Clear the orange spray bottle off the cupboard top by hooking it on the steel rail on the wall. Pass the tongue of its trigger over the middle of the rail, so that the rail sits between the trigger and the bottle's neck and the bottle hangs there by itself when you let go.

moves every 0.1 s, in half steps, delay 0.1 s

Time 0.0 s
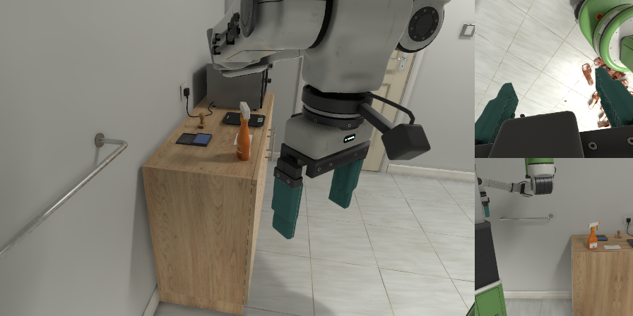C528 R523560323500600500582500558094e500522399

hold
R500502511501500501500e496492510
R499504530503502503500e492490526
R496508552506504503500e489492540
R495512571509506506500e486488554
R494514586510506507500
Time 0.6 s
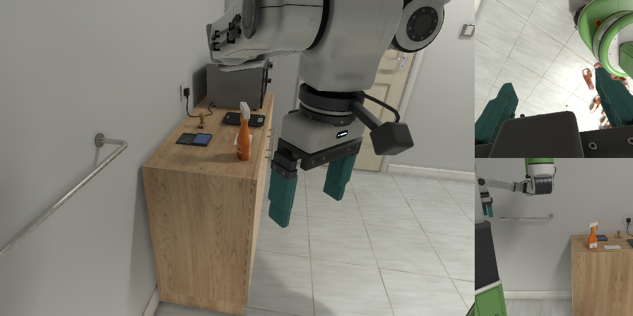C528 R523562330498600503583500556094e499520404

R492514599513506507500
R493518608513508507500
R491518612514508508500
R493518613514508508500e498492588
R493518613516508507500e502488586
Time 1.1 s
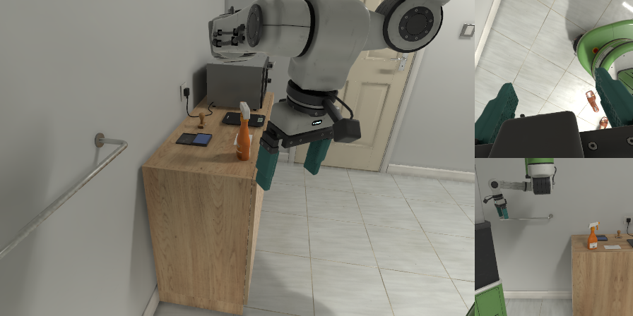C528 R521566358491599514586501551094e497519424

R494518612514508506500e506468585
R493518610514508506500e509448585
R491518612516508507500e514428580
R493518613516508507500e519410578
R494516612514508506500e526420570
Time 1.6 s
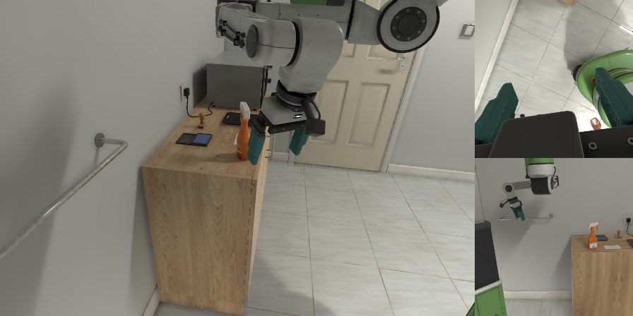C528 R519572387486595527590501545094e498509447

R494516612514510506500
R493516610514508506500
R494516612514508506500
R494516612514508506500
R494516612514508506500
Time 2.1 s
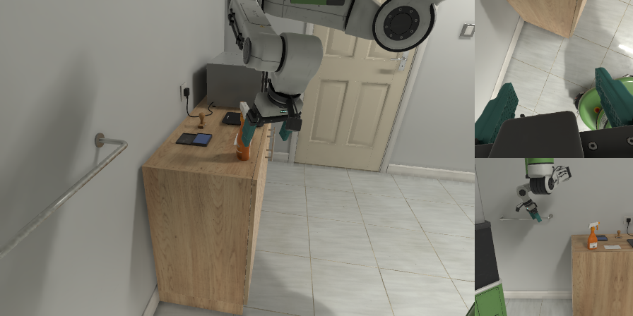C528 R517576417484590540593500537094e507497467

R494516609516508504500
R494516609517508505500
R494516612517508505500
R494516612514508506500
R495516610514508506500
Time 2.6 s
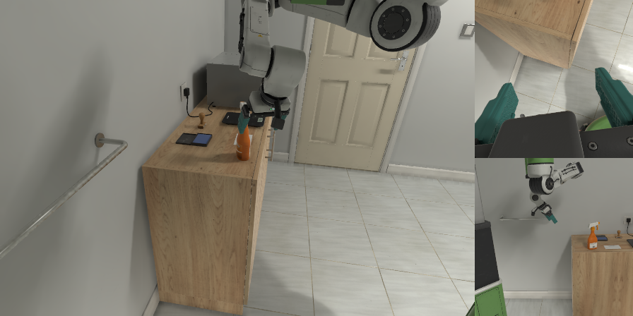C528 R515581447483583553595500531094e520492486

R495516610516508504500e558490552
R494516609516508504500e560498550
R495516610516508504500e558496546
R495514605514508503500
R495512596513506504500
